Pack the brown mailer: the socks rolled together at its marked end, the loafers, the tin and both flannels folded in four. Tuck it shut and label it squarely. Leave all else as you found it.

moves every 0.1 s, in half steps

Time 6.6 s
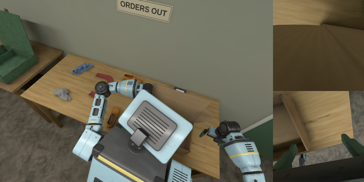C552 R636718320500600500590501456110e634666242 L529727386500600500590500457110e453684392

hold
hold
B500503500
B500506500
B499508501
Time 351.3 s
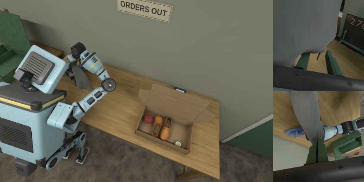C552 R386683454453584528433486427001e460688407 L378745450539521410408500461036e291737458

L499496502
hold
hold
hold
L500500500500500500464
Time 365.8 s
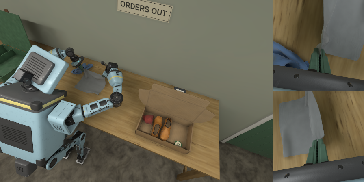C552 R432739476448582524535495593001e475708388 L378743496531595494465505407002e293699465

R487498459507500497500 L483496464507500497500e451490505
R488502461509502494500 L483502464511500498500
R488504461511500491500 L484504463514500497500
R489508463512500489500 L483508464514500497500
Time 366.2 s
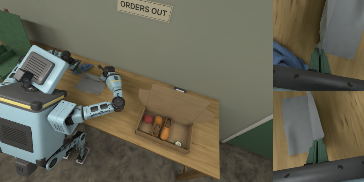C552 R428740466453582531535485592001e479708378 L374743487533594503465515408002e283698466

R489512463511502488500 L484510467514500497500
R489514463511502488500 L485512468516500498500
R488516465511500488500 L486514467516500498500
R489520466512500489500 L486516467516498498500e477494499
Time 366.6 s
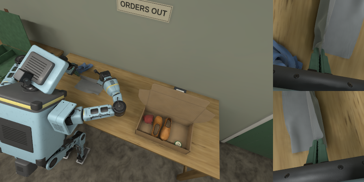C552 R426743458461583539534474590001e482709369 L370746480534593514466527410002e276697466

R491522467513502492500 L487520469516498498500e479490498
R490522469513502492500 L488522472516498498500e484496499
R489524470513502492500 L488524472516500498500
R490526472514500493500 L488524472517500497500
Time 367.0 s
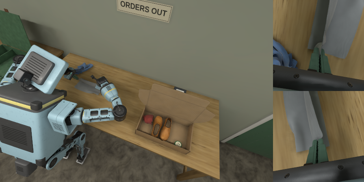C552 R424747452466581547533464587001e483709360 L368751474535590525467537413002e272697465

R490526472514500493500 L489524473517498497500
R492524473513502492500 L490524476514498497500
R492520476512502493500 L491520477513498499500
R492516483511500495500 L492516483510500500500
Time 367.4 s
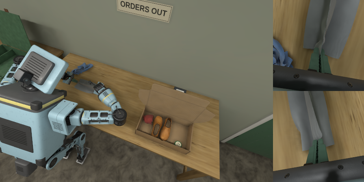C552 R421753445471577556531452582001e484709353 L365756468536586536469548418002e271699465

R496512488507500497500 L496510488508500498500
R497506493
R499502497501500498500 L498502499
R500500500
